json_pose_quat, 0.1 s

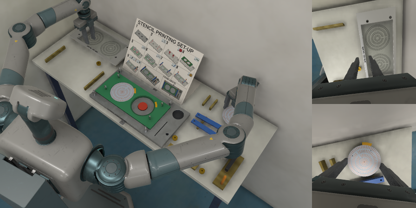R 707 -521 31, 0 0 -100, -51 -86 -1, 127. L 762 378 110, 0 1 -100, 98 -19 -1, 38. Base. Camera -203 -545 1339, 50 26 -83, 46 -89 0
{"right": {"position": [0.707, -0.521, 0.031], "rotation": [0.002, -0.964, 0.265, -0.002], "gripper": 0.127}, "left": {"position": [0.762, 0.378, 0.110], "rotation": [0.004, -0.772, -0.636, -0.001], "gripper": 0.038}, "base": [0.000, 0.000, 0.000]}

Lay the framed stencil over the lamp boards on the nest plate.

{"right": {"position": [0.707, -0.518, 0.037], "rotation": [0.002, -0.963, 0.269, -0.001], "gripper": 0.122}, "left": {"position": [0.762, 0.378, 0.107]}}
